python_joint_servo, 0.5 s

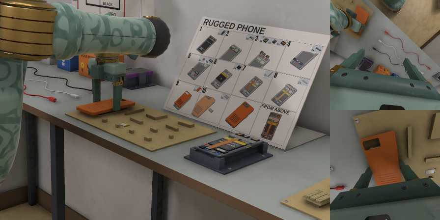R joints 96 3 -92 79 -129 104 42, 511 43 23, 0 0 -100, 4 -100 0, 75. L joints 149 44 -111 97 164 -121 114, 486 242 307, 0 -1 -100, -40 92 -1, 110. Torso joints 221. Camera -375 -1072 429, 68 68 -29, 71 -70 4
right.servo_j([1.683, 0.057, -1.612, 1.384, -2.253, 1.810, 0.732])
right.gripper.move(0.075)
left.servo_j([2.598, 0.774, -1.943, 1.696, 2.863, -2.113, 1.994])
left.gripper.move(0.110)
torso.move(0.221)

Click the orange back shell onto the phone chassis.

right.servo_j([1.755, 0.145, -1.591, 1.487, -2.215, 1.862, 0.716])
right.gripper.move(0.067)
left.servo_j([2.598, 0.773, -1.943, 1.696, 2.863, -2.113, 1.994])
